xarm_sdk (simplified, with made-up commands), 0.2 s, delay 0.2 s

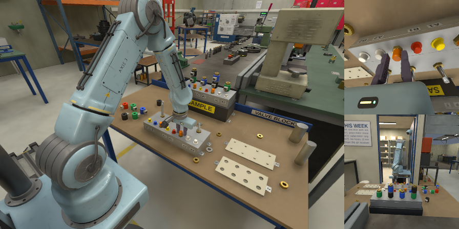R 496 -14 83, 0 0 -100, -2 100 0, 27. Base. Camera -3 -343 572, 67 50 -55, 60 -80 0
arm.set_servo_cartesian([496.2, -14.3, 83.2, 179.9, 0.1, -179.1])
arm.set_gripper_position(317)
base.move(0.0, 0.0, 0.0)

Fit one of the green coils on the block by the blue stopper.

arm.set_servo_cartesian([497.1, -1.8, 120.4, 179.8, 0.0, -175.2])
base.move(0.0, 0.2, 0.0)
